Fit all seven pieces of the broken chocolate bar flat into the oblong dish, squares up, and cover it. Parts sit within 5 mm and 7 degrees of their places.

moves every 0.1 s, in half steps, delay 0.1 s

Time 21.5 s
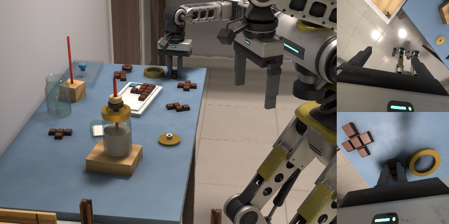C527 R507688691500600500403500523021e564641735 L544617502500600500462500593110e612586500

R500480500502502500500
R498460496502508500500
R488440479500526500500e465486495
R475430460500546500500
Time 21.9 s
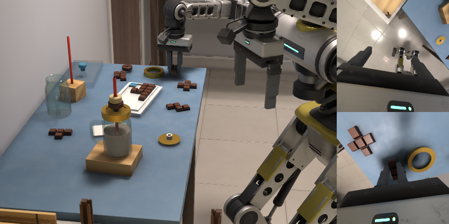C527 R506680689500600500405500532021e560639734 L544617502500600500462500593110e612586500

R461444437500556500500
R452470421500558500500
R449490414498558500500
R447498412498558500500e420436450
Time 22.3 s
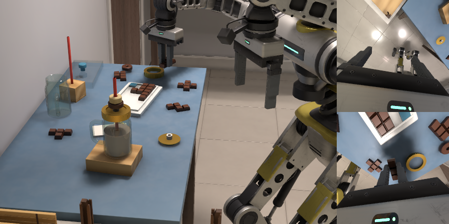C527 R496672673501600500427500569021e542627728 L544617502500600500462500593110e612586500

R445500412500560500500
R445498412500560502500
R447502412498558502500
R447502412498558502500
